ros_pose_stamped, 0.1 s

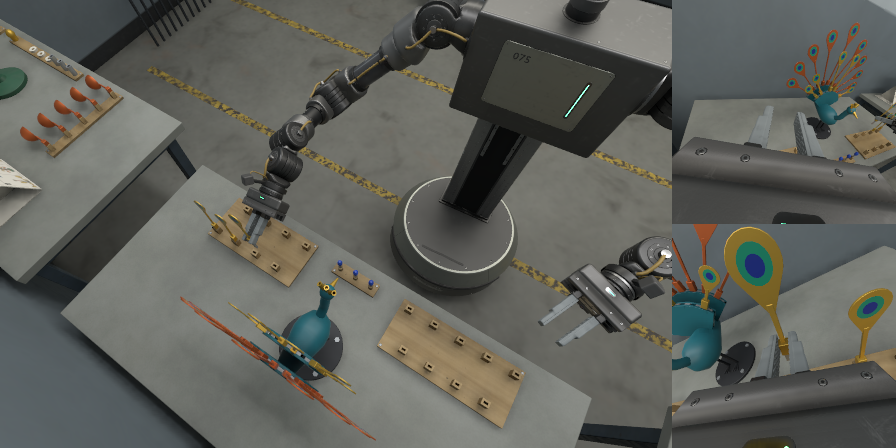R 663 -471 154, 93 3 -36, -5 -97 -22, 13. L 596 192 346, 87 -46 -20, -47 -88 0, 30. Base. Camera 877 -59 1031, -36 -24 -90, -49 87 -4
right_pose: {position: {x: 0.6630, y: -0.4709, z: 0.1540}, orientation: {x: -0.821, y: 0.084, z: -0.559, w: 0.076}}
right_gripper: {position: 0.0133}
left_pose: {position: {x: 0.5959, y: 0.1918, z: 0.3461}, orientation: {x: 0.753, y: -0.187, z: 0.612, w: 0.152}}
left_gripper: {position: 0.0305}
base: {forward: 0.0000, left: 0.0000, turn_left: 0.000}

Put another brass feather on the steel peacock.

right_pose: {position: {x: 0.6960, y: -0.4297, z: 0.1758}, orientation: {x: -0.812, y: 0.116, z: -0.557, w: 0.128}}
right_gripper: {position: 0.0084}
left_pose: {position: {x: 0.5959, y: 0.1920, z: 0.3463}, orientation: {x: 0.753, y: -0.187, z: 0.612, w: 0.152}}
